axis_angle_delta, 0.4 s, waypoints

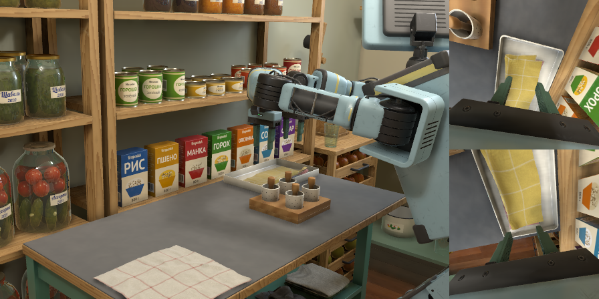R 595 -87 146, 0 1 -100, 100 3 0, 49. L 591 95 147, 1 0 -100, 100 1 1, 49. Base. Camera -481 1487 575, 65 -72 -25, -74 -67 3

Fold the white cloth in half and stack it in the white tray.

right position: 0.0 0.1 0.0; rotation: -1.00 0.03 0.04 0.1
left position: 0.0 0.1 0.0; rotation: -0.94 -0.25 0.22 0.1
base: -0.2 1.5 0.0
